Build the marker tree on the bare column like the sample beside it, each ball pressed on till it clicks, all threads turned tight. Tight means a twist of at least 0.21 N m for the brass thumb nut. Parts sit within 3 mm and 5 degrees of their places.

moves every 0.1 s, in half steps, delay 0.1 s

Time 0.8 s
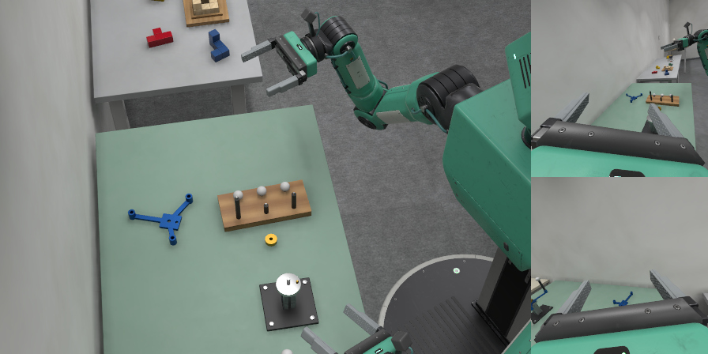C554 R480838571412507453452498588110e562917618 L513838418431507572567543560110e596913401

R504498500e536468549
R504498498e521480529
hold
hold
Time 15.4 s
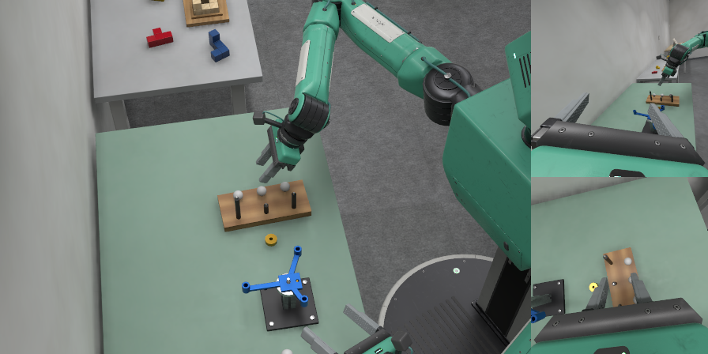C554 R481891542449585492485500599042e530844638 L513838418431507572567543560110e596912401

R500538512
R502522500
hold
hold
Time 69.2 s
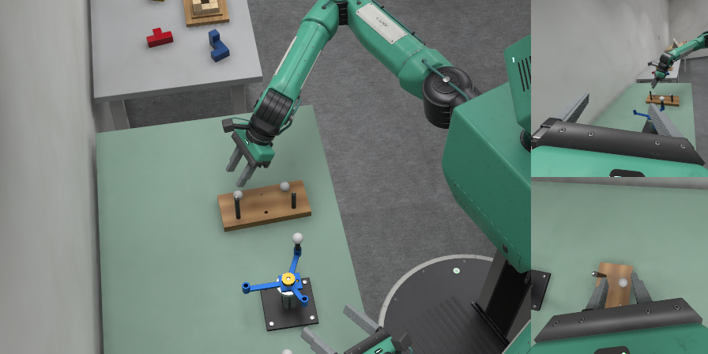C554 R465899544454585475452500588042e533846640 L513838418431507572567543560110e595913400

R504494498
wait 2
R502498500
hold
R502506500500500500497
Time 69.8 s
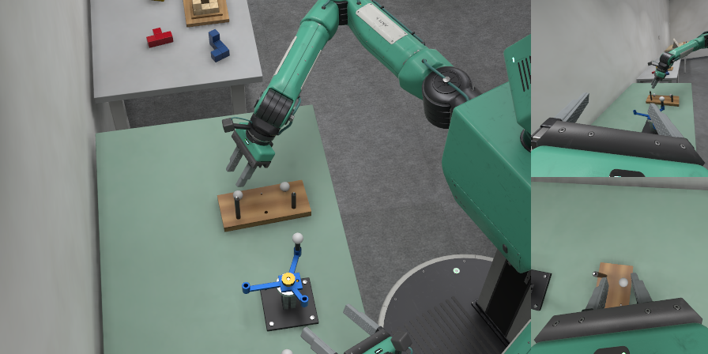C554 R465899543454585475452500588042e533846640 L513838418431507572567543560110e595913400

R502520502
R502536502
R502552502
R502560502
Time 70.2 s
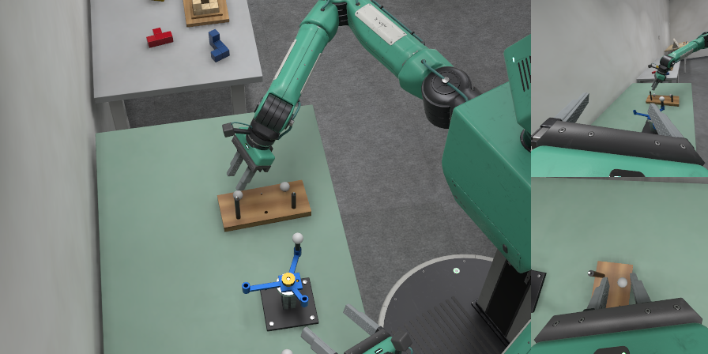C554 R464907544454585475452500588039e533847640 L513838418431507572567543560110e595913400

R502560500
R504552500
R504538500
R504522500
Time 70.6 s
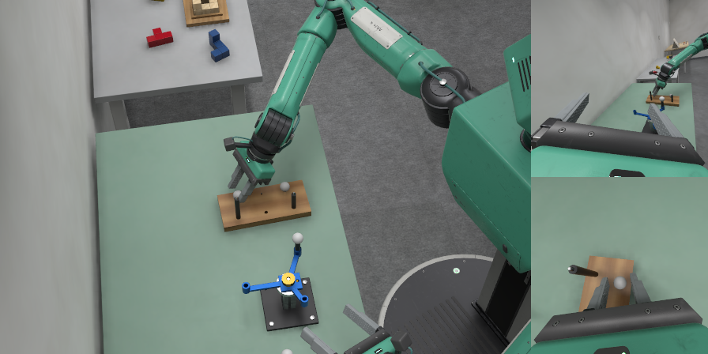C554 R464918544454585475452500588039e531848638 L513838418431507572567543560110e595913400

hold
R502500500
R502498500500500500461
hold
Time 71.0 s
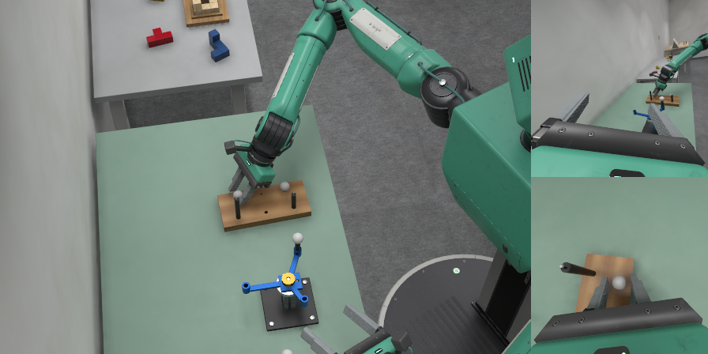C554 R464920544454585475452500588035e531848638 L513838418431507572567543560110e595913400

hold
hold
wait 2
R502478498
R502458498
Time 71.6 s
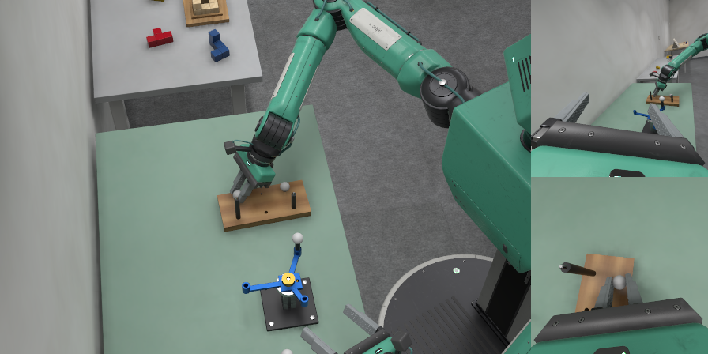C554 R464918544454585475452500588023e531848638 L513838418431507572567543560110e595913400

R502440496
R502428492
R501428482
R503434470
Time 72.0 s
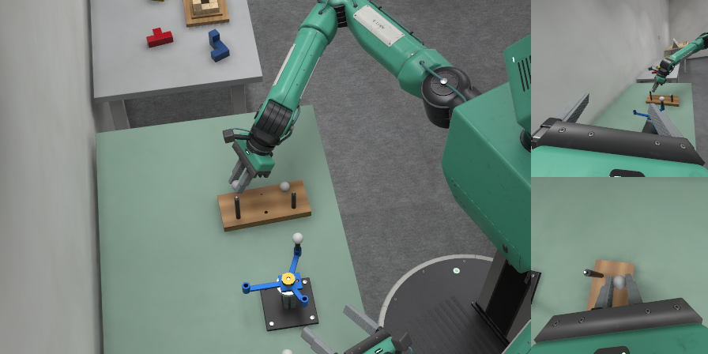C554 R464906543454585475452500588023e532847639 L513838418431507572567543560110e595913400

R504452456e461502473
R504468448e455502466
R502484452e459504467
R503492464
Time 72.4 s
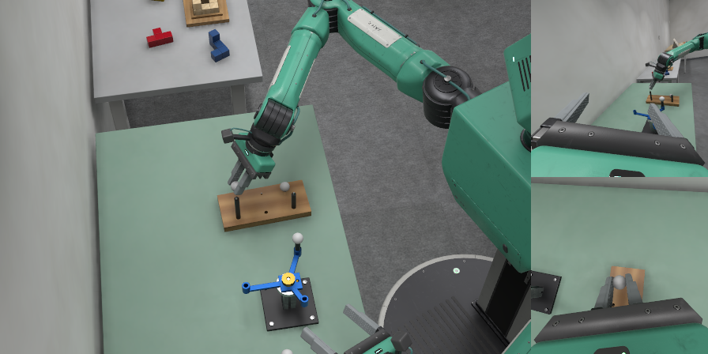C554 R465897532455586475452500588023e524847633 L513839418431507572567543560110e595913400

R503496480
hold
hold
hold
hold
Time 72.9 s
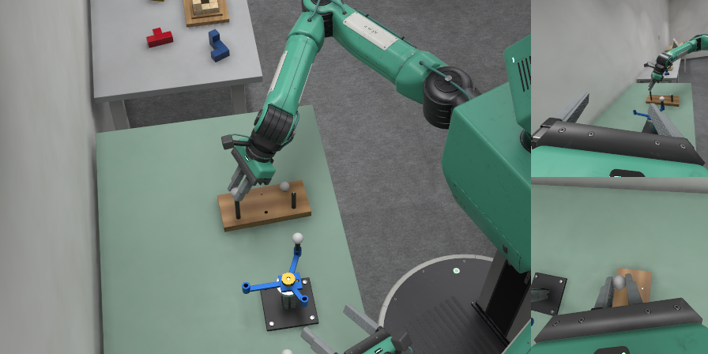C554 R465897530455585475452500588023e522848631 L513838418431507572567543560110e595913400

R502502500
R502506500
R504508500
R504508500
R502508500
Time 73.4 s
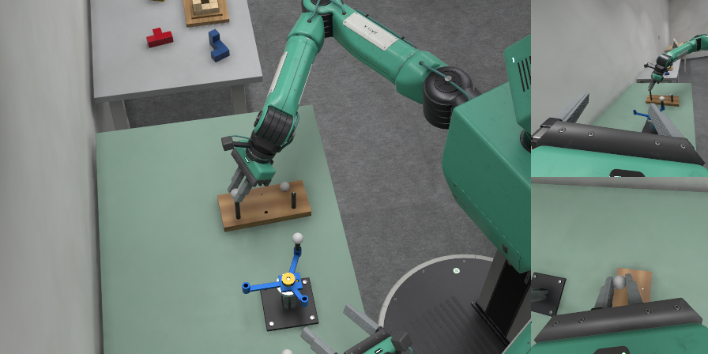C554 R465899530455585475452500588023e522848631 L513838418431507572567543560110e595913400

R502508500
R504508500
R504512500
R502518500
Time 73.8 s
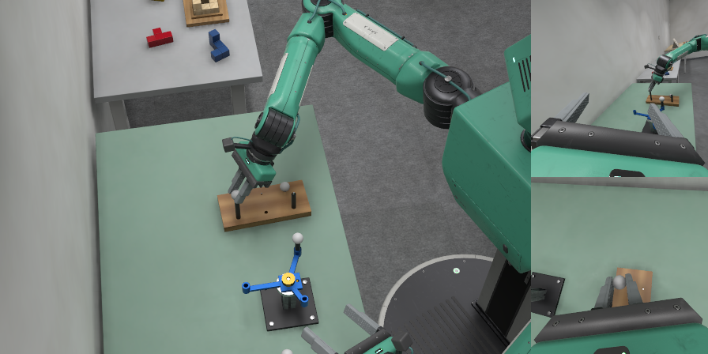C554 R465899530454585475452500588023e522848632 L513838418431507572567544560110e595913400

R502522500502500498500
R502524500
R500500500500500500500
R500500500500500498500
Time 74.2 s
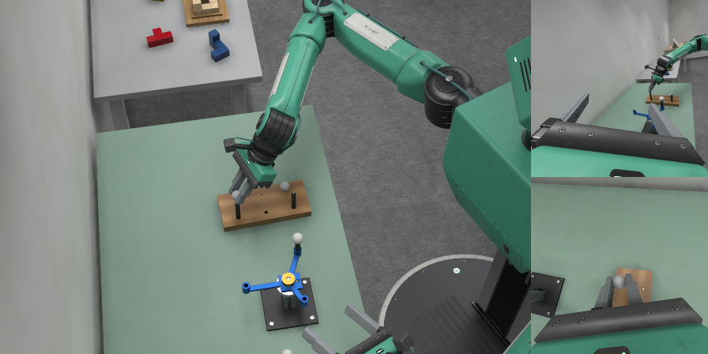C554 R465900530453585475452500588023e522848632 L514838418431507572567544560110e595913400

hold
hold
hold
hold
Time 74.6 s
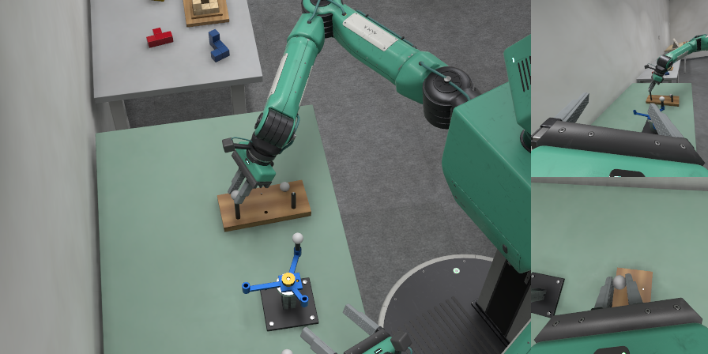C554 R465900530454585475452500588023e522848631 L513838418431507572567543560110e595913400

R502482500502500498500
R502460500
R502440494
R505432484500498500500
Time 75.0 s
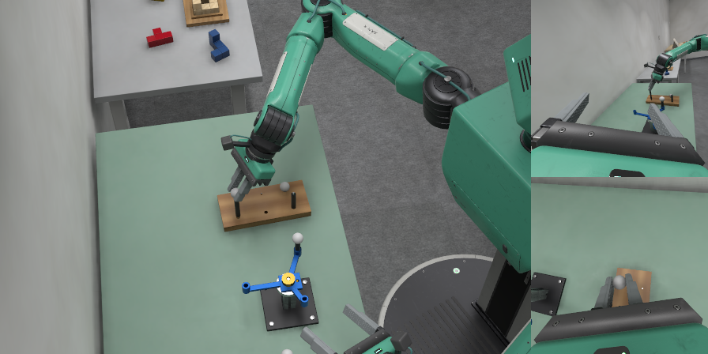C554 R465896530455586475452500588023e522848631 L513838418431507572567543560110e595913400

R507436462502486500500
R508444442504476498500
R510454428502470496500
R511462426502466498500e454490452
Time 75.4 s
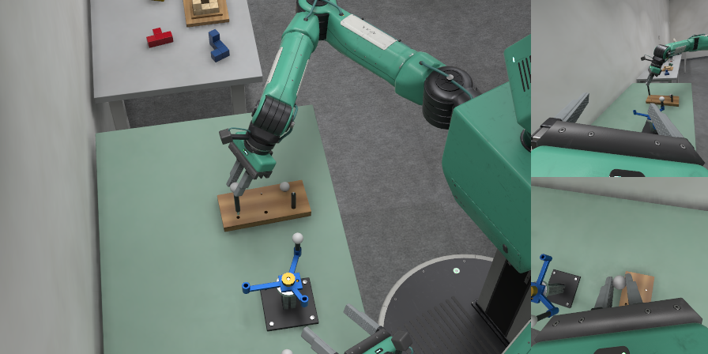C554 R466881520460587471441499581023e514846623 L513838418431507572567543560110e595913400

R513468425502464498500
R513470425500464498500
R513472423498464498500
R513472423498464500500
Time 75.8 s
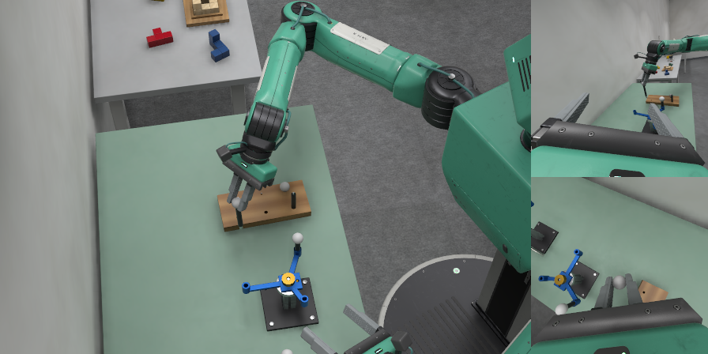C554 R468875506469588463424500565023e507845615 L513838418431507572567543560110e595913400

R513474423498464500500
R513474423496464500500
R513476421496466502500e470494439
R513478421496466502500e470494435
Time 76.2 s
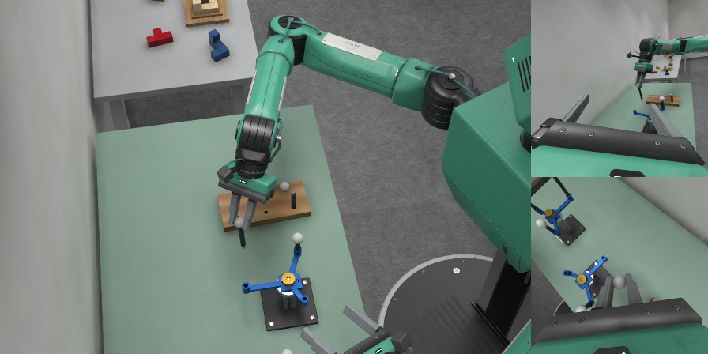C554 R471870489481587455409501541023e500844603 L513838418431507572567543560110e595913400

R513482421494466502500e474500437 Le500498502
R513490425492470502500e478506439
R510500444494480502500e484508455
R507508464498490502500
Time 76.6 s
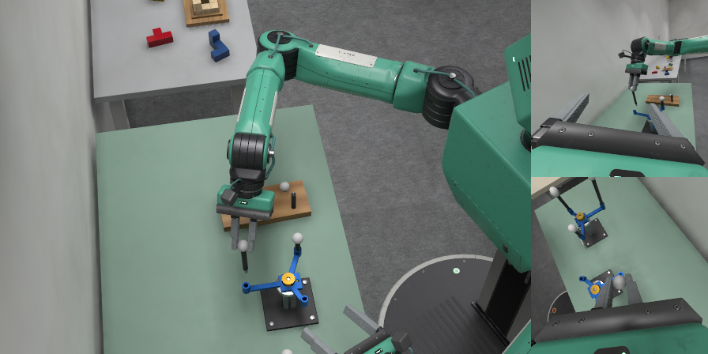C554 R474867470493585448401501515023e493844587 L513839418431507572567543560110e595913400

R503508484
R504502496
hold
R502498500
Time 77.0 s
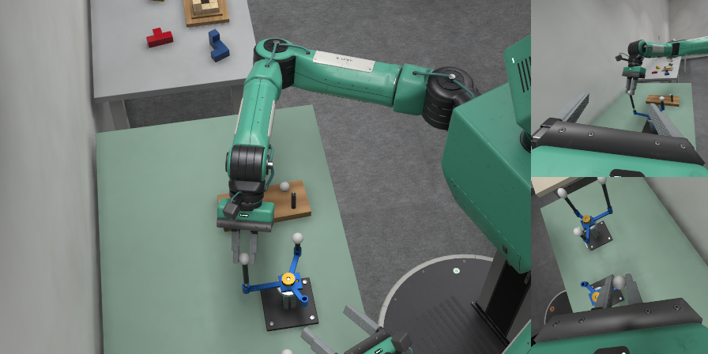C554 R474868467494585447401500513023e493845585 L513838418431507572567543560110e595913400

hold
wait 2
R502500502
hold
hold
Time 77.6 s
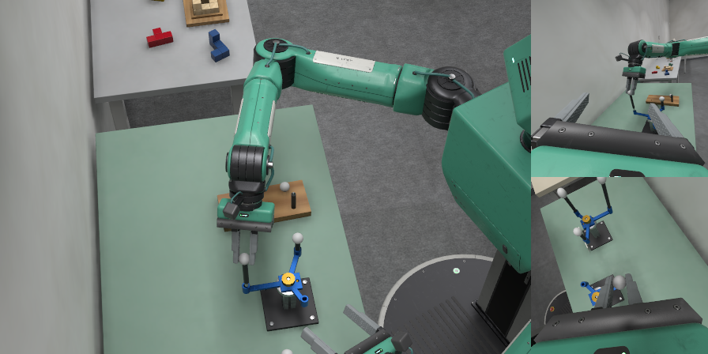C554 R474869467494585447401500513023e493845585 L513838418431507572567543560110e595913400

hold
R502498502
R500500504
R500504504
R500506504
R502508502
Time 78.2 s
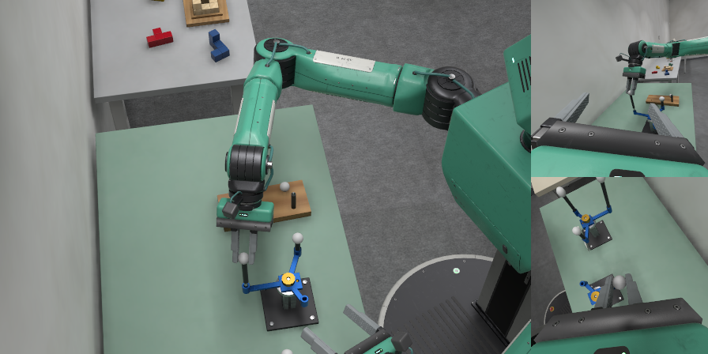C554 R473870467494585447401500513023e493845586 L513838418431507572567543560110e595913400

R504508500
R504508500
R502508500
R502508500
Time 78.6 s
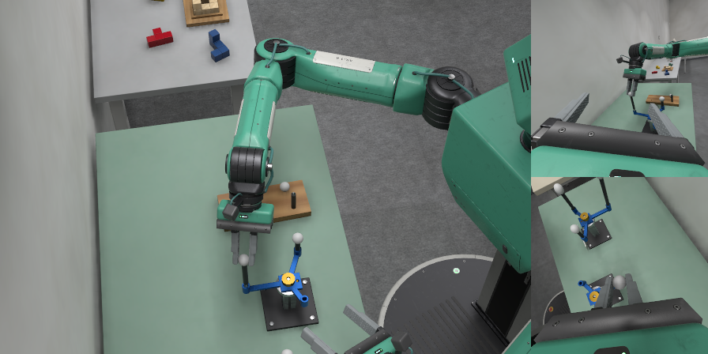C554 R473872467493585447401500513023e493846587 L513838418431507572567543560110e595913400

R504508500
R504506500
R504506500
R504506500500500500519
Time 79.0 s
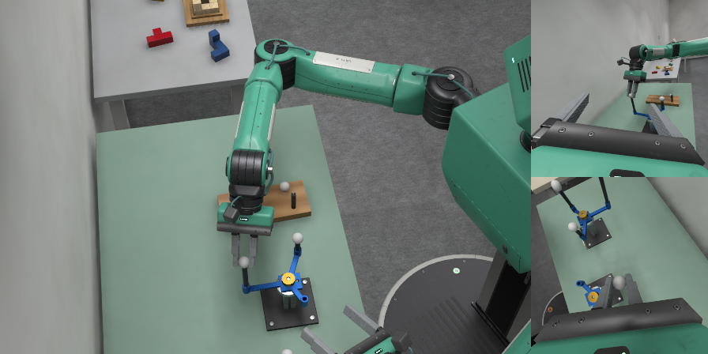C554 R473874467493585447401500513023e493847587 L513838418431507572567543560110e595913400

hold
hold
hold
hold
hold
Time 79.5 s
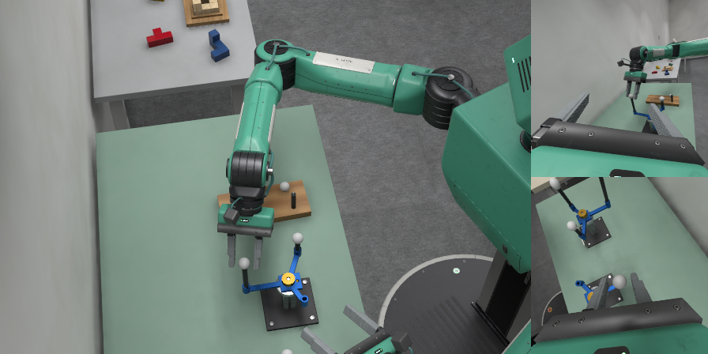C554 R474875467493585447401500513042e493847587 L513838418431507572567543560110e595913400

hold
R502478500
R502460502
R504456512
R509464528
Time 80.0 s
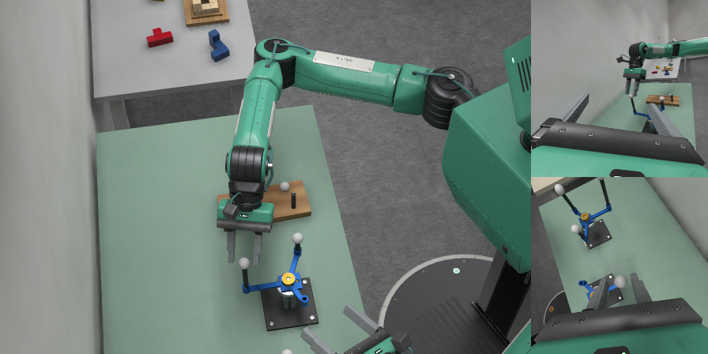C554 R474870468493585447401500513042e493846587 L513838418431507572567543560110e595913400

R518482555500502500500
R523498579500504500500
R527512593502506500500
R529522597502508500500
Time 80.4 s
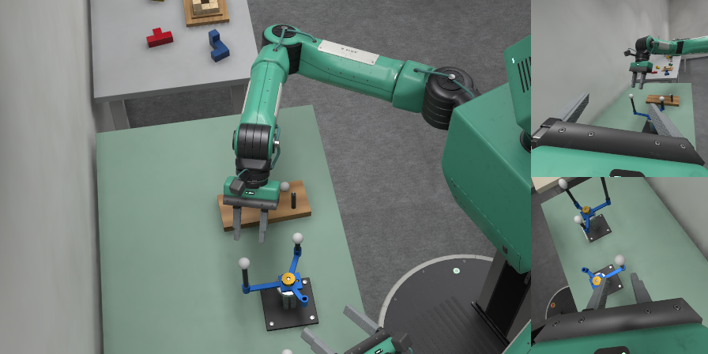C554 R477867482492585447401500515042e497845597 L513838418431507572567543560110e595913400

R529528597500508500500
R527530595500508500500
R527532595502508498500
R527532593502510498500
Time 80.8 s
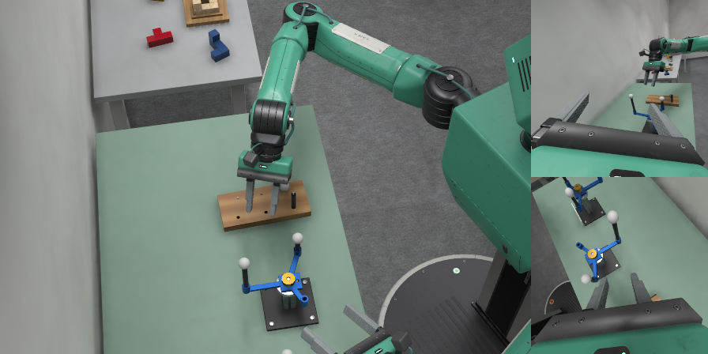C554 R483874503488585448402499521042e509847618 L513838418431507572567543560110e595913400

R529534593502510500500
R529536593502508500500
R527538593500508500500
R527542591500508500500
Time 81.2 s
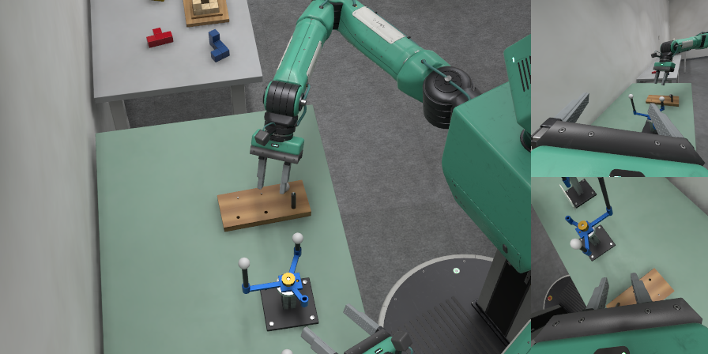C554 R488882524485585450404500528042e528846636 L513838418431507572567543560110e595913400

R527546587500508498500
R525552583502508498500e588482543
R521558573502508500500e575486531
R518562557500506500500e559488524
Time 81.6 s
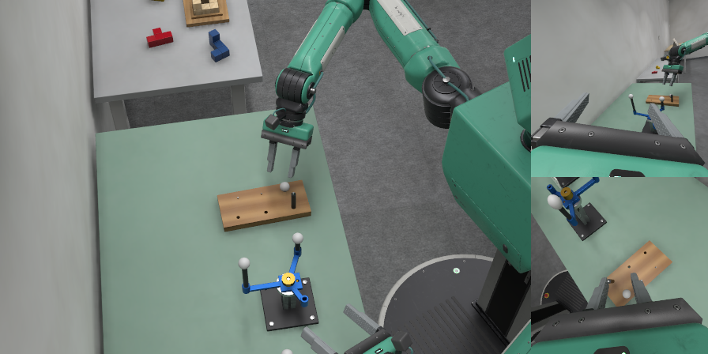C554 R493894543482585451406500534042e550841649 L513838418431507572567543560110e595913400

R513554534
R506542514
R502524502
R502506500
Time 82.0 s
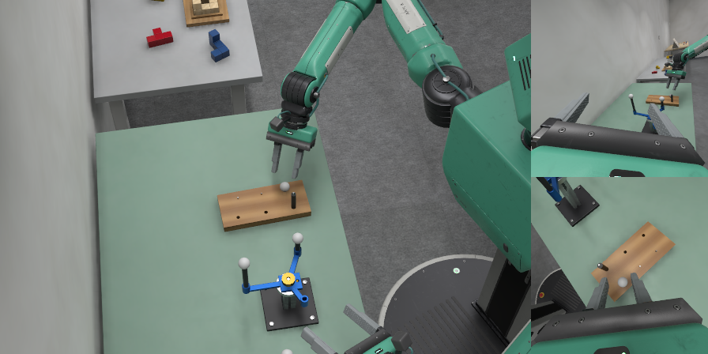C554 R495905550481585451407500536042e557839651 L513839418431507572567543560110e596913400

hold
hold
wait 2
R502496498
hold
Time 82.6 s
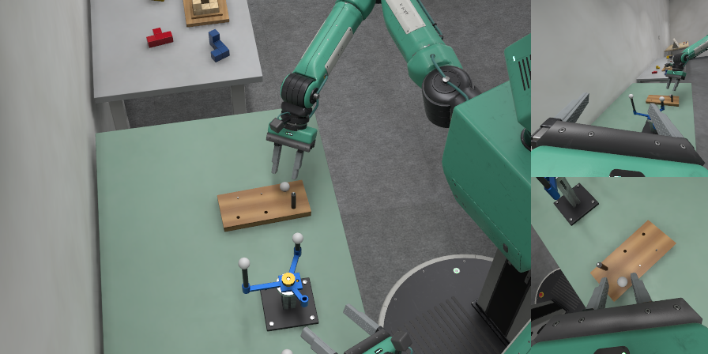C554 R495905550481585452407500536042e557839652 L513838418431507572567543560110e596913400

hold
hold
R502514498500500500497
R500534498
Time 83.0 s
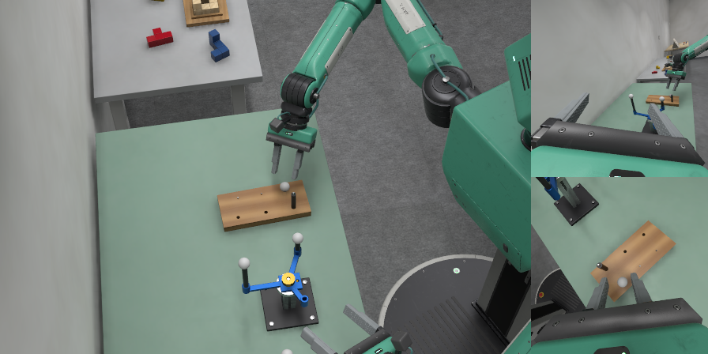C554 R495906549481585452407500536039e557839651 L513838418431507572567543560110e596913400

R500546498500500502500
R502552500
R502546500
R504534500
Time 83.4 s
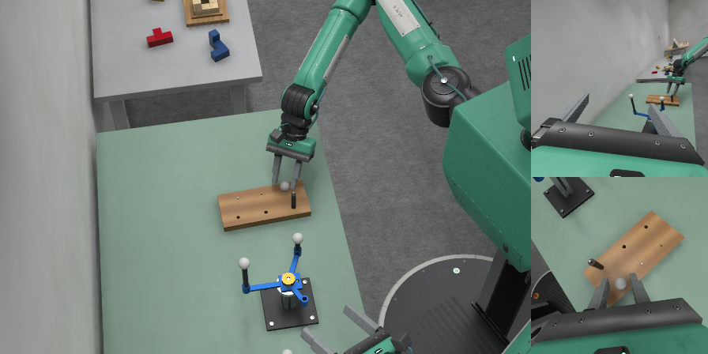C554 R494916549481585452407500536039e554839650 L513838418431507572567543560110e596913400

R504516500
R502504500
hold
R502496500500500500461
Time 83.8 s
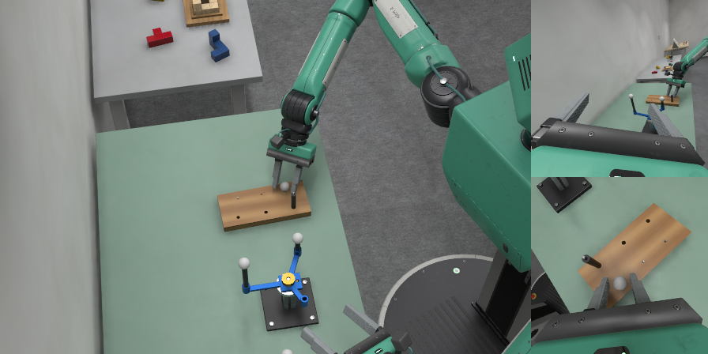C554 R494920549481585452407500536039e552840650 L513838418431507572567543560110e596913400

hold
R502498500
hold
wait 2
R502478498
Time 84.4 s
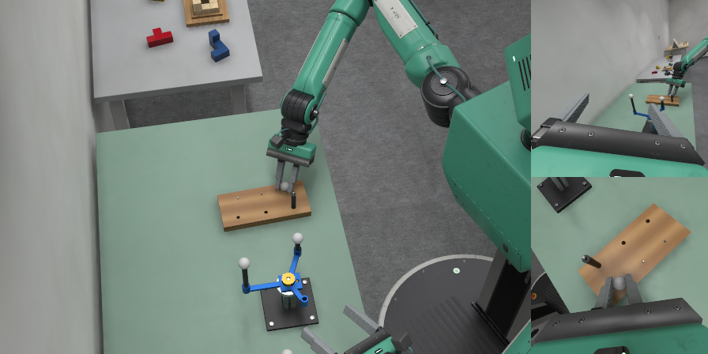C554 R494920549481585452407500536023e552840650 L513838418431507572567543560110e596913400

R502458496
R508442488
R513436476
R519446459
